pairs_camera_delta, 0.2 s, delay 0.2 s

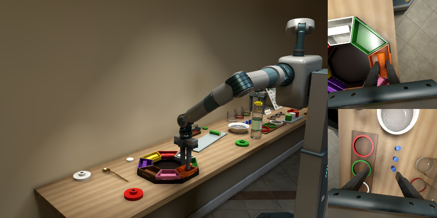R 754 18 2399, 2 97 25, -71 -17 69, 95. L 117 307 1580, 2 97 25, 71 17 -69, 24. Base. Camera 764, -1 -97 -26

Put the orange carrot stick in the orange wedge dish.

R: position x=+0 y=+0 z=+0 | L: position x=+0 y=+32 z=+8 rotation rx=+0.0 ry=+0.5 rz=+0.1 grip=-4 | base forward=+0 left=+0 turn_left=+0.0
